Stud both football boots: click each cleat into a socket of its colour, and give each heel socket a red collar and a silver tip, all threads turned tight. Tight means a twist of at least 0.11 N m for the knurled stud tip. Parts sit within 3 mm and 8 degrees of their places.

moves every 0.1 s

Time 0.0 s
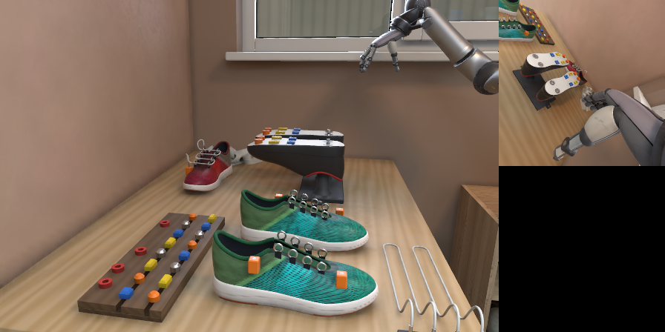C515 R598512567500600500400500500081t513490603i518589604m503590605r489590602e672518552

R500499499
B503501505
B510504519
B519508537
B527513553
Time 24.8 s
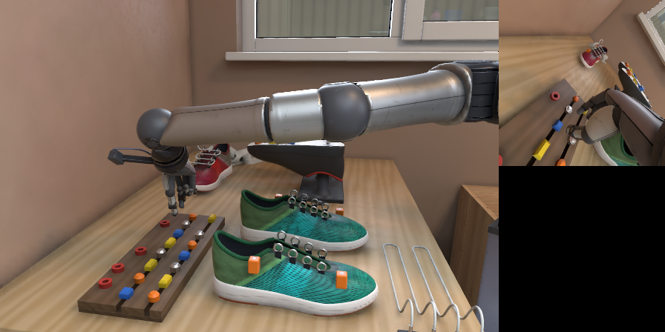C515 R465576445500600501520499598014t513521605i513558605m506536562r492534556e535522405

R500513499
hold
hold
R502499500
hold
hold
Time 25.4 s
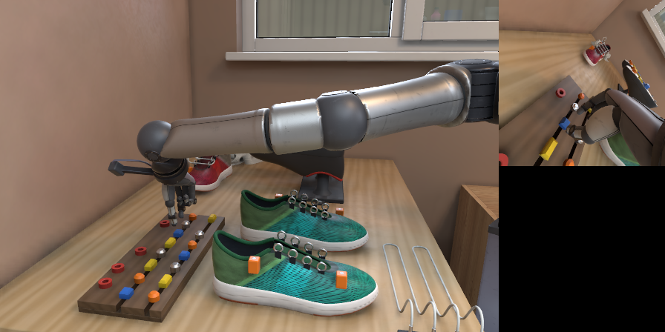C515 R465579444500600500520500598014t513521605i513558605m506536562r492534556e535524406

hold
R501505500
R501511500
R502516500
R502516500
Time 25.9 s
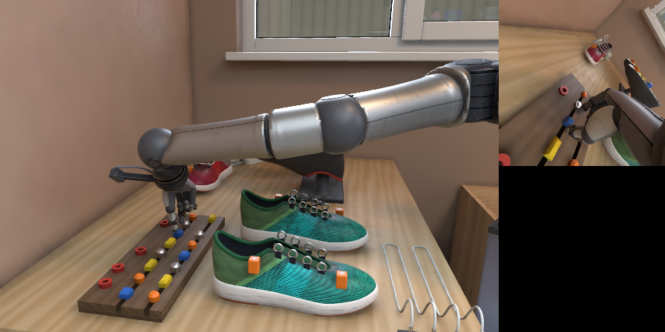C515 R465583444500600500520500598014t513521605i513558605m506536562r492534556e534526407

R502513500
R501509500t500505500i500496500
R501505500t500506500i500495500
R501503500t500506500i500495500
Rt500505500i500495500
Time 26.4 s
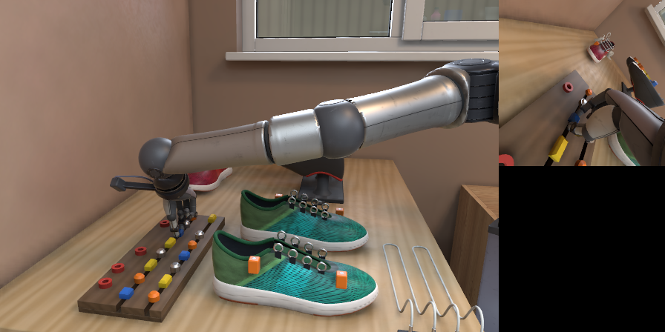C515 R465587445500600500520500598006t513526605i513553606m506536562r492534556e534528408

Rt500505500i501495500
Rt500503499i500497499
Rt500507497i501493497m500500499r500500498
Rt501511496i502489496m500500497
Rr500500497
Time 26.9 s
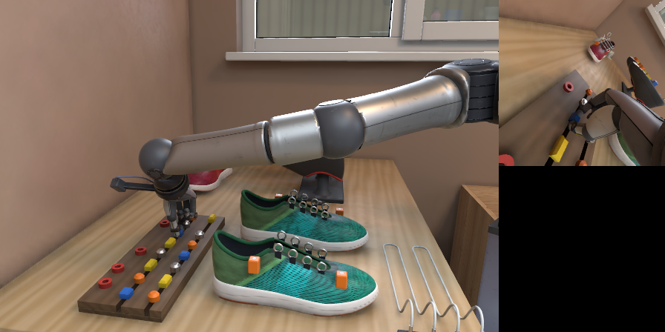C515 R465587445500600500520500598004t513528604i513552605m506536561r492534554e534528408

R501495500m500500497
R501490500m500500497r500500498
R502483500r500500498
R503477501m500500497r500500498
R504471502
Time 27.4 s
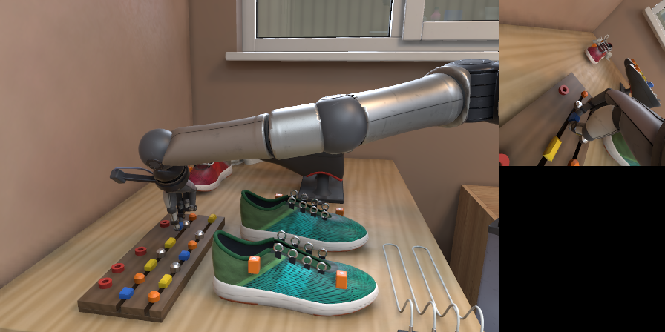C515 R465583445500600500520500598004t513528604i514552605m506537556r492534551e535526406

R505464505m500500497r500500498
R509456509e503479488
R514447516e506474485
R521441524m500501499r500501498e508471484
R529439532e507468486
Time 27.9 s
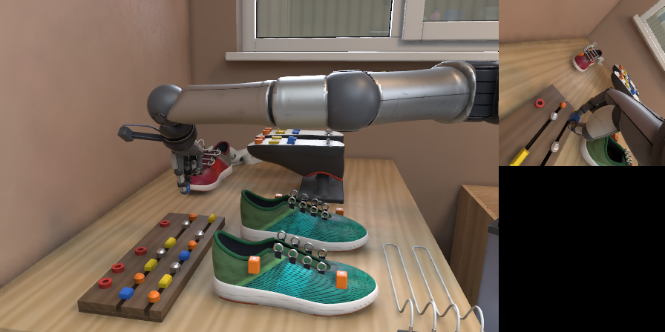C515 R469562451500600500520500598004t513528604i514552605m506537553r492535548e537516401

R535441540e508468489
R541447546e507469493
R545454551t502511497r500501499e506471497
R548461554e504472502
R550468557e501475507
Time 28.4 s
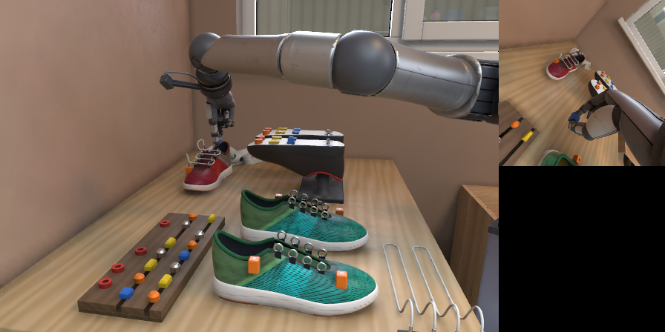C515 R486543471499600500520500598004t513528604i514552605m506538553r492536547e540503398

R551474559e499475513
R552480561e497477518
R552485561e495477524
R553490562e494478528
R553495561e493479534
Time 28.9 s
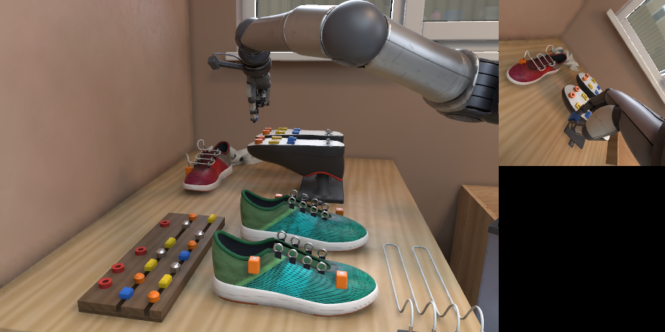C515 R506536496500600500520500598004t513528604i514552605m506538553r492536547e539493405

R554500561e494479539
R553506560e495479544
R549512556e496482546
R543517549e496488544
R534522538
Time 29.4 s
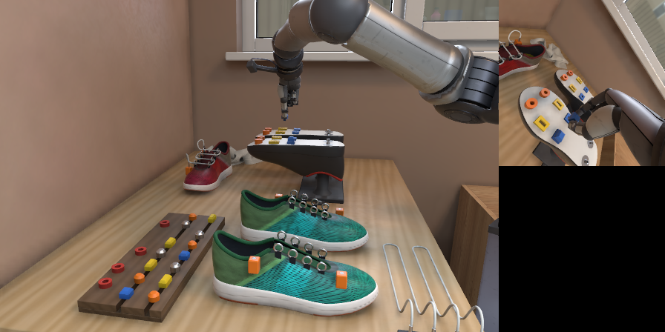C515 R525540520500600500520500598004t513528604i514552605m506538553r492536547e536485422

R524525527
R515522516
R508514507500499500500
hold
hold
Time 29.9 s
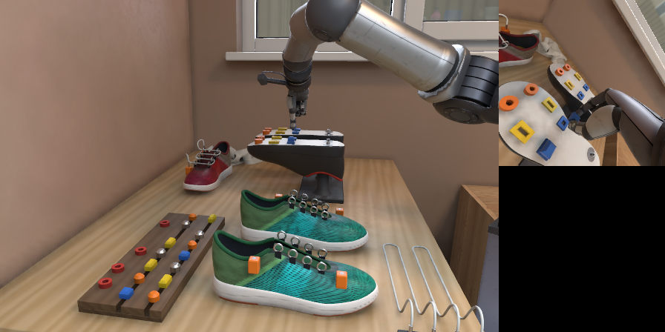C515 R530547526500600500519500598004t513528604i514552605m506538553r492536547e536484431

hold
hold
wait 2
R500505498500502500500
R500511498500503500500
R500514498
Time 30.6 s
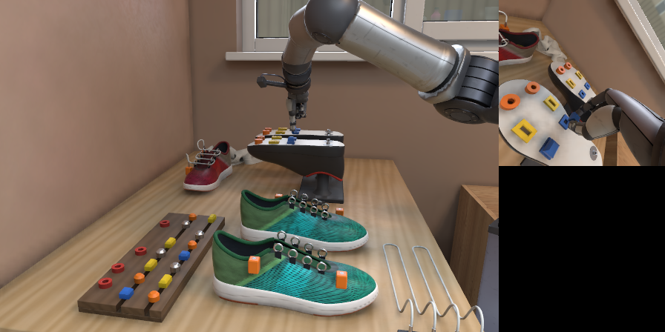C515 R530549526500600500521500598004t513528604i514552605m506538553r492536547e535485431

R500512499
R500510499
R501508499
R501506499
hold
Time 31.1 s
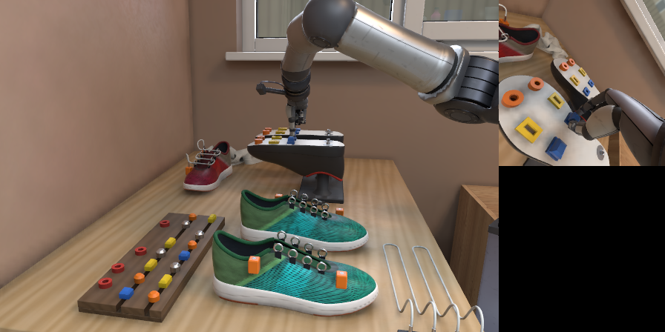C515 R530553526500600500522500598004t513528604i514552605m506538553r492536547e534487431

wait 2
Rt502508498i501492498
Rt500503499i500497499
R500499499t500499500i500501500
Rt500498500i500502500
Rt500497500i500503500
Rt500496500i500504500
Rt500495500m500499504r500499504
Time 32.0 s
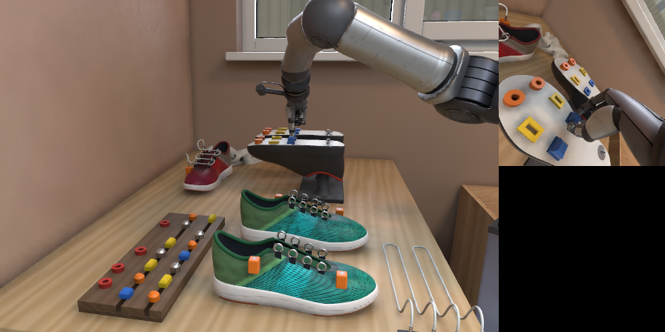C515 R530553526500600500522500598010t513524604i514556605m506538553r492536547e534487431

Rm500499506
Ri499501500m500499506r500499504
Rm499500505r500499505
hold
R501498500m500500502r500499503
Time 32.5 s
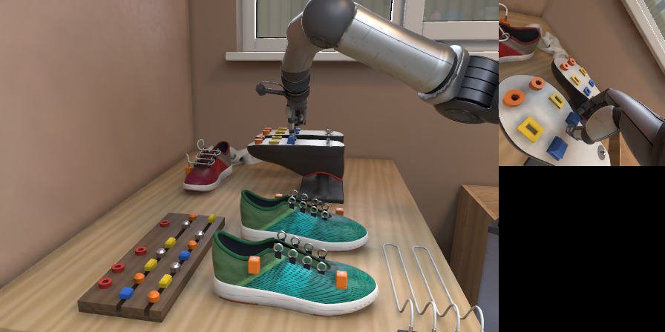C515 R530553526500600500522500598014t513521604i513558605m505536561r492534554e534487431

R501496500r500500502
R501491499
R501487500t500504500i500495500
R502488505t499505500m500501501
R502492511t500503499
